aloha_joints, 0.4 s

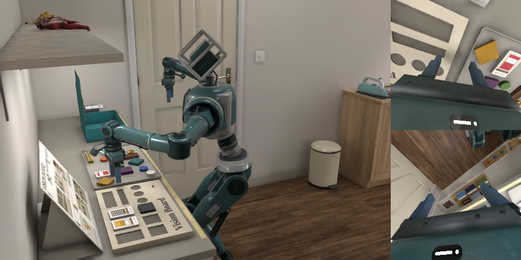R joints 125 88 -92 128 113 -115 45, 280 -360 204, 0 0 -100, 0 100 0, 110. L joints 71 80 -66 105 -92 96 57, 400 431 69, 0 0 -100, 54 -84 0, 66. Torso joints 328. Base. Camera -56 1843 767, 8 -94 -33, -100 -8 -2
[1.237, 1.401, -1.151, 1.825, -1.602, 1.675, 0.988, 0.60, 2.173, 1.531, -1.598, 2.233, 1.967, -1.999, 0.788, 1.00, 0.328, 0.000, 0.000, 0.000]

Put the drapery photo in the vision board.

[1.325, 1.094, -1.211, 1.823, -1.641, 1.738, 1.337, 0.60, 2.175, 1.530, -1.597, 2.231, 1.970, -2.001, 0.788, 1.00, 0.326, 0.000, 0.000, 0.000]
